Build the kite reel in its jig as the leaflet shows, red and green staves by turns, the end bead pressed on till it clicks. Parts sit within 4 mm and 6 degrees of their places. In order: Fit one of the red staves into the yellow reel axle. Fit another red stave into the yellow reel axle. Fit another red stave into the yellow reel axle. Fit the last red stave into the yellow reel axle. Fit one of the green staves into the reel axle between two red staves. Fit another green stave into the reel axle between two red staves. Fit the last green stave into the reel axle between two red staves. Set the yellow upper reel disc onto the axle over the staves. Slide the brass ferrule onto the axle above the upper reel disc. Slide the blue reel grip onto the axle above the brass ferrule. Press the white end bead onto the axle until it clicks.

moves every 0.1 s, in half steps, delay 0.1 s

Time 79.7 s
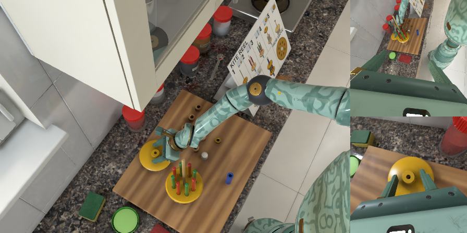C563 R471811379435576501503501600058e560723391 L511705244503566575583540461110e564699166

R500498500500500500460
R500500500500500500460
R500500500500500500460
R501500499500500500490
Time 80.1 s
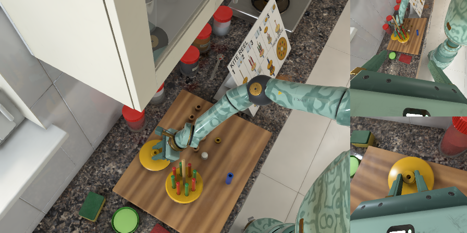C563 R471811379434576502503501600032e560723391 L511705244503566575583540461110e564699166

R500500500500500500490
R500500500500500500490
R500500500500500500490
R500500500500500500490
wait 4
R501482501
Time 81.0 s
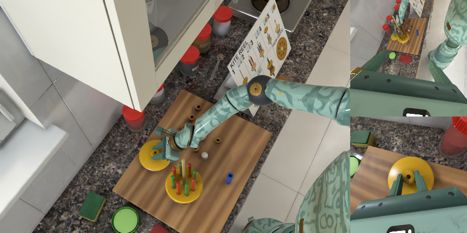C563 R471811379434576502503500600031e560723391 L511705244503566575583540461110e564699166

R503460500
R503430497
R506408494e504428541
R510396490499498499500
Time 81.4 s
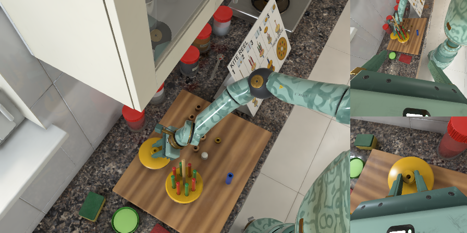C563 R471804378434575502503500600031e561718395 L511705244503566575583540461110e564699166

R513392487
R516390484500498500500
R517390483
R518390482500498500500
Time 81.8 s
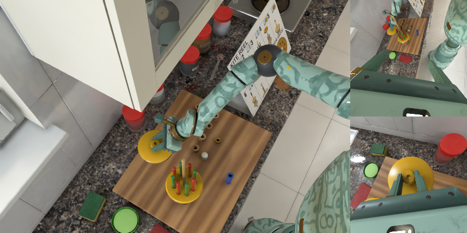C563 R474781376434576501502501600031e563701404 L511705244503566575583540461110e564699166

R520392480500496500500
R521392479500496500500
R523392477
R524394476501498499500
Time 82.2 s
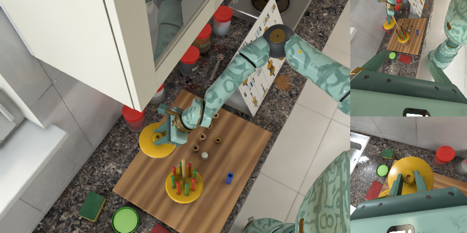C563 R478759371434575499500501600031e568688409 L511705244503566575583540461110e564699166

R525394472500496500500
R528396466500496500500e520438500
R531400460e517438494
R537412452501498499500e513444490
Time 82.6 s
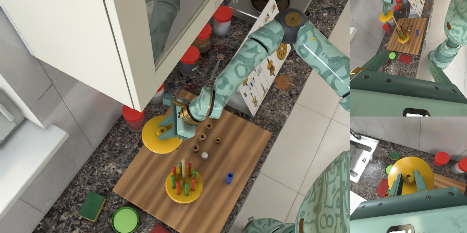C563 R484737365434575498498501600031e573675411 L511705244503566575583540461110e564699166

R540428441500496500500e507452484
R541454433
R538482434
R531502438
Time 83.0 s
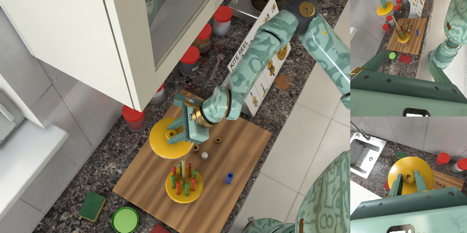C563 R492722354434575497496501600031e575665408 L511705244503566575583540461110e564699166

R525514446500498500500
R517516463
R511512477
R507506490
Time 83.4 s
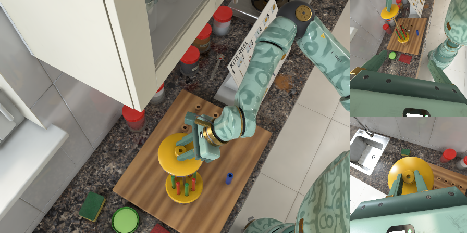C563 R497724343434575497495500600031e570663403 L511705244503566575583540461110e564699166

hold
hold
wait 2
R504502499499500499500
R506508497
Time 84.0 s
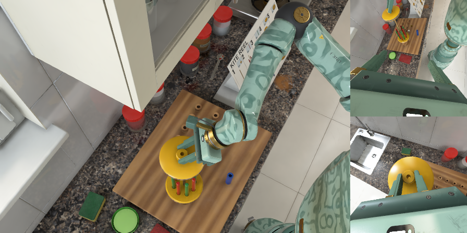C563 R498725341434575496495501600031e570663402 L511705244503566575583540461110e564699166

R506512497
R503514500
R500518500
R500526500
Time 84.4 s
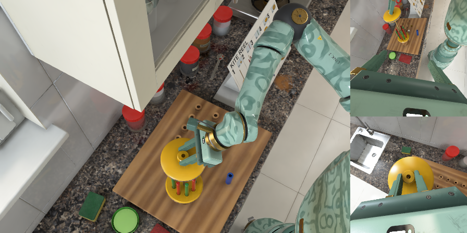C563 R499728341435576496495501600031e569664402 L511705244503566575583540461110e564699166

R501542499
R503556500
R503562500
R503562500
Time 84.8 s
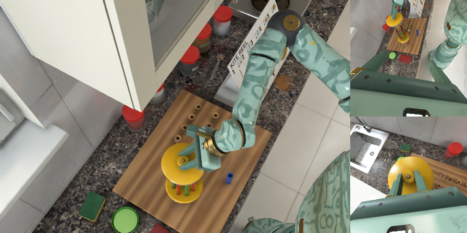C563 R498738341435576496495501600031e566669402 L511705244503566575583540461110e564699166

R501562499
R501562499
R503562500
R503558500
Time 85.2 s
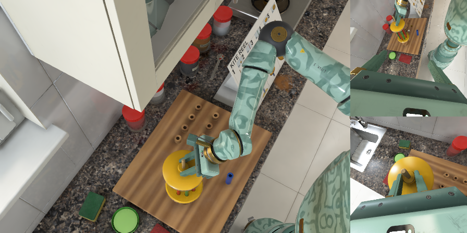C563 R498752341435576496495501600031e563678401 L511705244503566575583540461110e564699166

R503542500
R503526500
hold
R501502499
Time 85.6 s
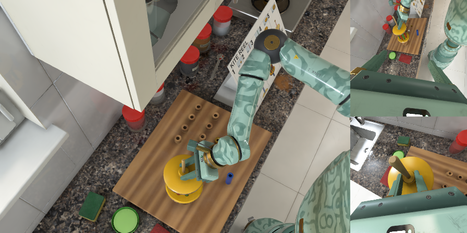C563 R498760341435576496495501600031e561685401 L511705244503566575583540461110e564699166

hold
hold
R503500500499500499515
hold
hold
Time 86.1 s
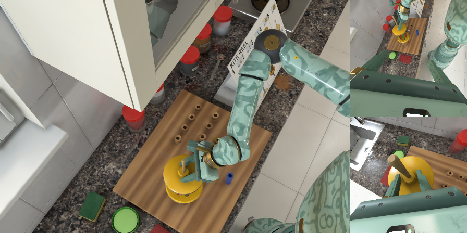C563 R499760341435576496495501600046e561685401 L511705244503566575583540461110e564699166

hold
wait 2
R507484501
R517472503
R530472513e518476516
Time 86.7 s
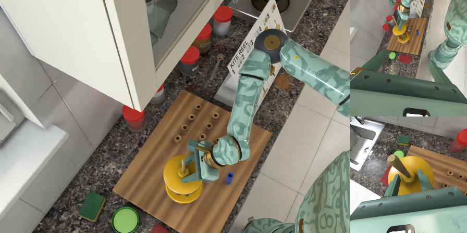C563 R499759341435576496495501600046e561684401 L511705244503566575583540461110e564699166

R544480524
R559492542
R572506558500500500504e567518564
R572524566e582546573
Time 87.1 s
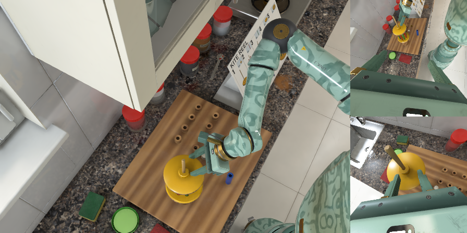C563 R508755346435576496495501600046e568681408 L511705244503566575583540461110e564699166

R564542569e588560568 Le500500500
R551558568500500497500e583560552
R542570565e579558540
R535578561501500496500
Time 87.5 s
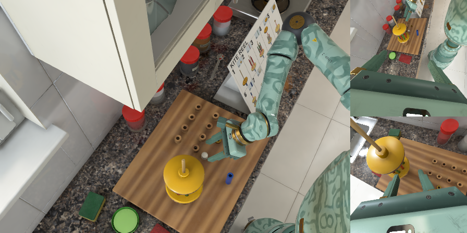C563 R521763361436576496495501600050e585692422 L511704244503566575583540461110e564699166

R530582561501500496500e555542518
R528584559499500496500e551540514
R527582558
R527580558500500497500
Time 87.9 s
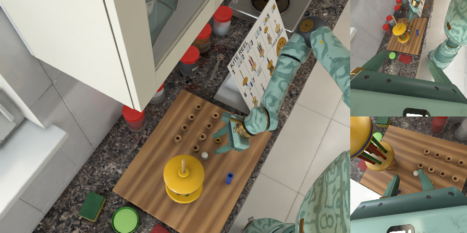C563 R528781374438578496495501600050e598702427 L511705244503566575583540461110e564699166

R530580558501500496500
R531574554
R530566549500500497500
R525556542
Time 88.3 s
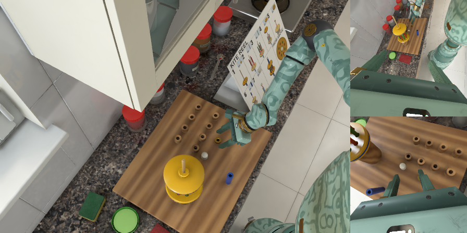C563 R533798386440580496495501600050e603706427 L511705244503566575583540461110e564699166

R518544533500502497500
R510530521
R503520511
R500510506
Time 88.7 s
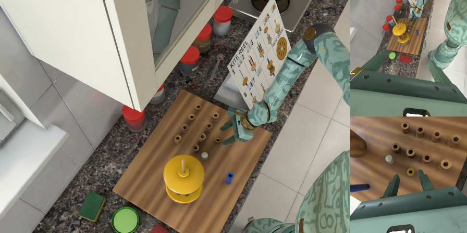C563 R537808393441581496495501600050e605710427 L511705244503566575583540461110e564699166

hold
hold
hold
hold
R487516499
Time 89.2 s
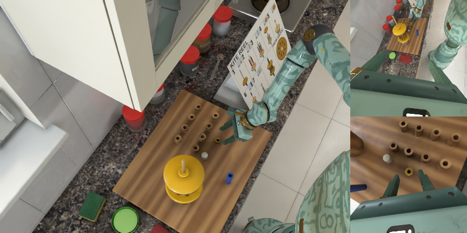C563 R537809394441581497495501600050e605710427 L511705244503566575583540461110e564699166

R476534499500498500500
R473536499
R479528499
R490514499
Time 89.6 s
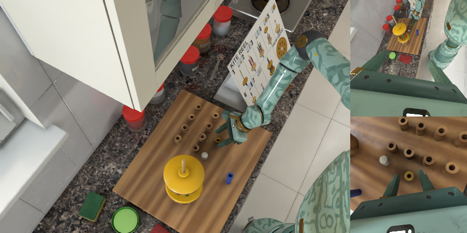C563 R533816394441581496495501600050e600714425 L511705244503566575583540461110e564699166

R500504500
hold
R500500500500500500460
R500500500500500500460
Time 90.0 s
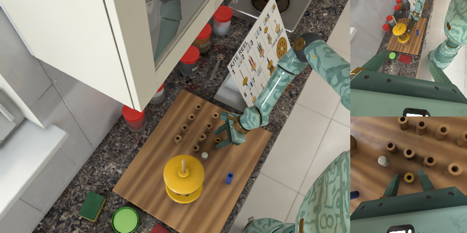C563 R532817394441581496495501600045e599716424 L511704244503566575583540461110e564699166

R500498500500500500471
hold
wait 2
R500482500
R499462499
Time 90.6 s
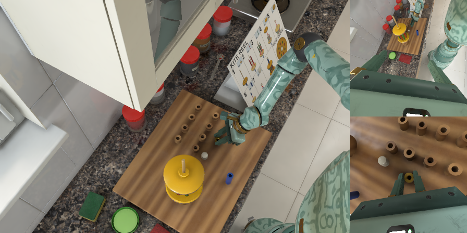C563 R532817394441581496495501600024e599715424 L511705244503566575583540461110e564699166

R494438492
R489418480
R482408467
R475408458
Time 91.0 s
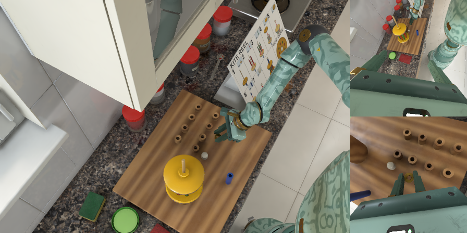C563 R531804392441581496495501600024e601708426 L511705244503566575583540461110e564699166

R469408452
R469410449
R470412448
R470410448
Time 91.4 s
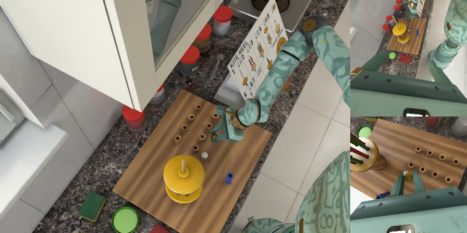C563 R525785382441581496495501600024e599700427 L511705244503566575583540461110e564699166

R469410446
R469410446
R469410446
R472412446
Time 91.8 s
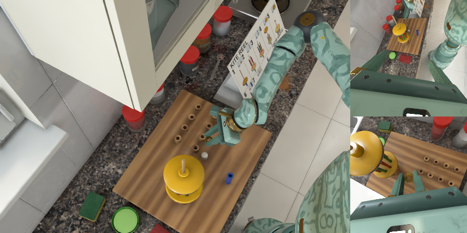C563 R519766371441581496495501600024e592693425 L511705244503566575583540461110e564699166

R472412446
R469412446501500501500
R466412446
R465416445
